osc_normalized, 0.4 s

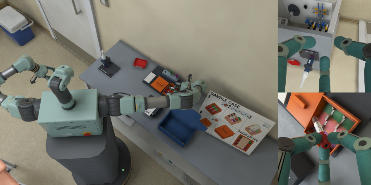R 330 -636 95, 41 43 -81, -55 -59 -59, 12, tips 0 -14 146, 12 7 145, -13 7 146. L 423 235 184, 12 -40 -91, 19 91 -38, 33, tips 0 25 147, 21 -12 146, -21 -12 146. Base. Camera -481 -303 1533, 49 -3 -87, -6 -100 1

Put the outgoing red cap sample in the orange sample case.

[0.004, 0.006, -0.065, 0.028, 0.005, 0.013, 1.00, 0.000, 0.000, 0.000, 0.000, 0.000, 0.000, 0.001, 0.009, 0.004, -0.002, 0.000, 0.000, 0.000, 0.000, 0.000, 0.53, 0.000, 0.000, 0.000, 0.000, 0.000, 0.000, 0.000, 0.000, 0.000, 0.000, 0.000, 0.000]
